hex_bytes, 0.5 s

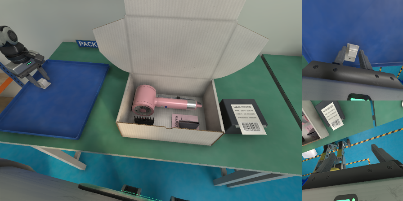R 383 198 90, 0 100 0, 98 0 -21, 110. L -489 462 443, 0 100 0, -42 0 -91, 39. Base. Head 12 54. Camera 497, 0 81 59, 100 0 0

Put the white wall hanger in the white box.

8008008008008008000008037FF806800800800BA0800800800800800
